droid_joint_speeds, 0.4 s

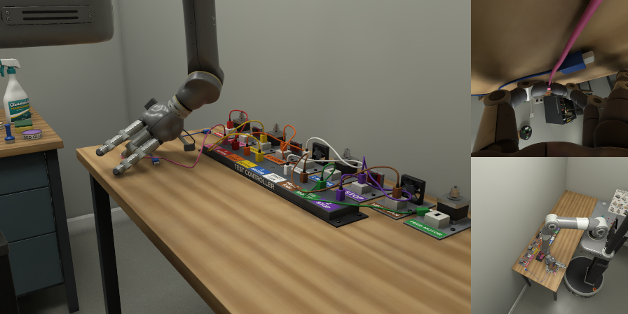R joints -22 73 2 100 -107 -56 -54, 337 319 10, -54 48 -69, -76 -62 16, 5, tips 0 -16 157, 30 122 159, 0 12 160, -30 120 161. Torso joints 977. Base. Camera -124 -749 378, 57 76 -31, 80 -60 -1

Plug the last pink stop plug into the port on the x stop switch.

[0.00, -0.06, 0.00, 0.04, 0.00, -0.01, 0.02, 1.00, 0.000, 0.010, -0.004, 0.000, -0.020, 0.016, 0.000, -0.016, -0.007, 0.000, -0.026, 0.018, 0.000, 0.000, 0.000, 0.000]
